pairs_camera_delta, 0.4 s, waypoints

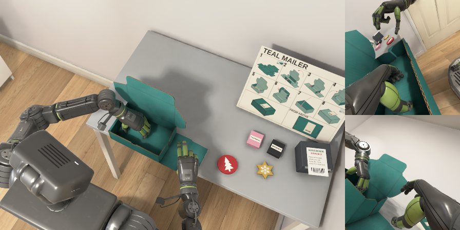R 35 147 1310, -4 -44 90, -1 -90 -44, 72, tips 15 4 124, 24 90 126, 6 90 125, -9 40 66, -21 39 59. L -158 77 1458, -1 48 88, -95 -28 14, 66, tips 15 -6 124, 21 -88 125, 4 -86 125, -13 -88 121, -28 -89 109. Base. Camera 2136, 1 -48 -88

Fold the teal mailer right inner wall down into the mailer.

R: position x=-1 y=-3 z=+2 rotation rx=-0.2 ry=-0.1 rz=+0.1 grip=+1 thumb thumb_x=+0 thumb_y=+0 thumb_z=+0 index index_x=+0 index_y=-1 index_z=+0 middle middle_x=+0 middle_y=+0 middle_z=+0 ring ring_x=+0 ring_y=+0 ring_z=+0 little little_x=+0 little_y=+0 little_z=+0 | L: position x=-2 y=+5 z=+9 rotation rx=-0.3 ry=-0.7 rz=+0.2 grip=+1 thumb thumb_x=+1 thumb_y=-2 thumb_z=+0 index index_x=+0 index_y=+1 index_z=+0 middle middle_x=+0 middle_y=-7 middle_z=+2 ring ring_x=+0 ring_y=+0 ring_z=+0 little little_x=+0 little_y=+0 little_z=+0 | base forward=+0 left=+0 turn_left=+0.0
